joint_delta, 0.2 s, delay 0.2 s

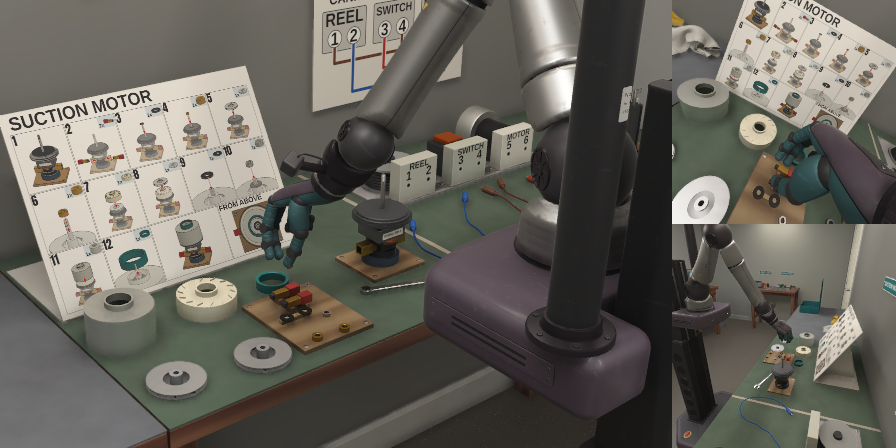R joints 26 48 36 121 -153 22 147, 512 96 113, -1 23 -97, 100 1 -1, 19, tips 15 30 124, 24 63 125, 6 64 125, -10 40 67, -22 39 60. Torso joints 786. Base. Camera -594 898 808, 70 -57 -43, -63 -78 2

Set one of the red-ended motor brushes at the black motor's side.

R606660559407494507346499t500500500i500500500m500500500r500500500l500500500 B500500500
